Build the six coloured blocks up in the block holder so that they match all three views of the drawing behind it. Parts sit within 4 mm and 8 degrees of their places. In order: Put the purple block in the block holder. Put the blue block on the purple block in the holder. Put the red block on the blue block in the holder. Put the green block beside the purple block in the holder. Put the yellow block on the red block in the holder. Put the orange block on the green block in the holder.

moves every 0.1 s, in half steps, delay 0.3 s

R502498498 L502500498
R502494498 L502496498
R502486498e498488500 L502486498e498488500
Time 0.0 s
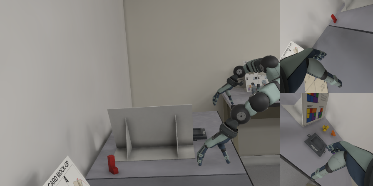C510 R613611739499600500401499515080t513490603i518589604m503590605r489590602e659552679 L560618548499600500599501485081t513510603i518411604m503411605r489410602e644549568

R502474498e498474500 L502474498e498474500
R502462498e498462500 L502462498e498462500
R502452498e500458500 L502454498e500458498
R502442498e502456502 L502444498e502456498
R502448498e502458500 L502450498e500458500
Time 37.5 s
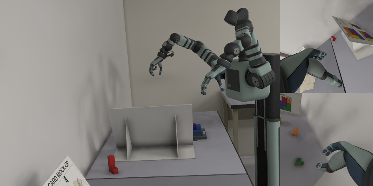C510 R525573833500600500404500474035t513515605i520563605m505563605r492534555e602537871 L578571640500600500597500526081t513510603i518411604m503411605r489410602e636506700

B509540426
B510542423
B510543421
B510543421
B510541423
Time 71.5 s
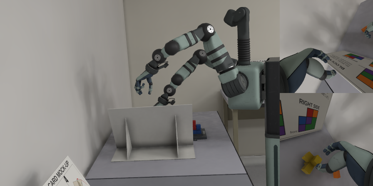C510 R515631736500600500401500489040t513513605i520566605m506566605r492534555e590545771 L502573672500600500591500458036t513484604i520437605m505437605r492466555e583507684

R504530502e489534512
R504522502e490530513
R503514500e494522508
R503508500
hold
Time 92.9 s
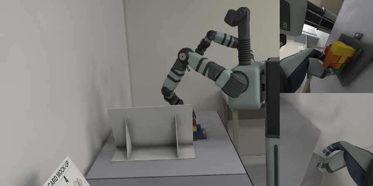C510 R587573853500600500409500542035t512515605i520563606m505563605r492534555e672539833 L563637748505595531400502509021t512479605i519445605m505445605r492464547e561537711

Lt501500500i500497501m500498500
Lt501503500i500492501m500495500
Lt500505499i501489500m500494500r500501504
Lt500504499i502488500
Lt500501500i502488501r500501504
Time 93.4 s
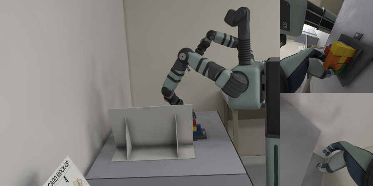C510 R587573853500600500409500542035t512515605i520563606m505563605r492534555e672539833 L563637748505595531400502509025t512482605i518445605m505443605r492464547e561537711

Li502488501m500499500r500501504
Li503489501r500501504
Lt500499500i503489501r500501503
Li503491502
L503496497r500500501
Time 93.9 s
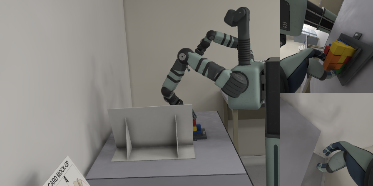C510 R587574853500600500409500542035t512515605i520563606m505563605r492534555e672539833 L563637748505595531400502509035t512485604i519439604m505437605r492465552e561537711

L503480495
L499454490501500502500i501497500
L494426481i498505500
L487410469i498507499
L482402457i498506499
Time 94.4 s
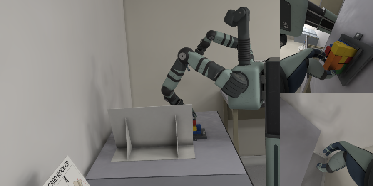C510 R587574853500600500409500542035t512515605i520563606m505563605r492534555e672539833 L563636748505595531400502509039t512485604i522429606m505437605r492466555e562536711

L480404452
L479412450
L481430456
L484446466
L491468477
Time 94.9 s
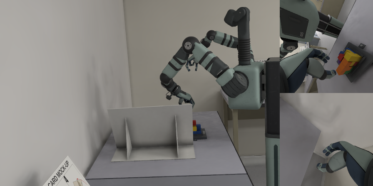C510 R587573853500600500409500542035t512515605i520563606m505563605r492534555e672539833 L559612740504595532400501508036t512484604i520436605m505437605r492466555e567521698

L498486488
hold
L502500499
hold
hold
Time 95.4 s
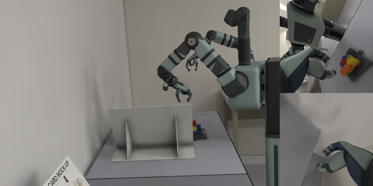C510 R587573853500600500409500542035t512515605i520563606m505563605r492534555e672539833 L556600732504595532400502508035t512484604i520436605m505437605r492466555e569516688

hold
hold
hold
hold
hold
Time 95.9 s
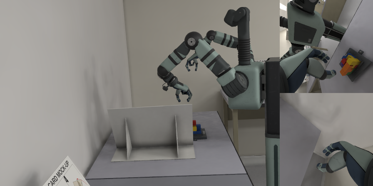C510 R587573853500600500409500542035t512515605i520563606m505563605r492534555e672539833 L556600732504595532400502508035t512484604i520436605m505437605r492466555e569516688

hold
hold
hold
hold
hold
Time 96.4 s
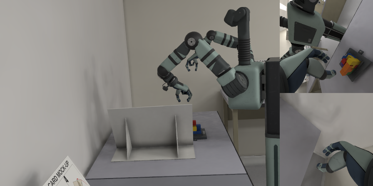C510 R587573853500600500409500542035t512515605i520563606m505563605r492534555e672539833 L556600732504595532400502508035t512484604i520436605m505437605r492466555e569516688

done
